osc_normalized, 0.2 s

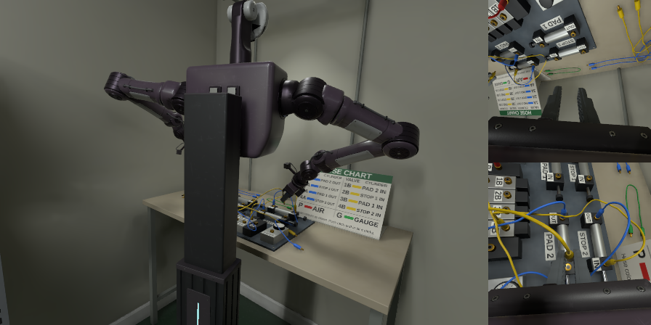R 399 -85 989, 35 54 -77, 93 -29 23, 12. L 430 348 1128, 50 -49 -71, 71 71 1, 24. Base. Camera -698 -362 1339, 90 40 -16, 41 -91 4

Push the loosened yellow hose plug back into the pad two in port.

[0.034, -0.053, -0.046, 0.152, 0.198, -0.227, 1.00, -0.001, -0.002, 0.001, 0.000, 0.000, 0.000, 0.57, 0.000, 0.000, 0.000]
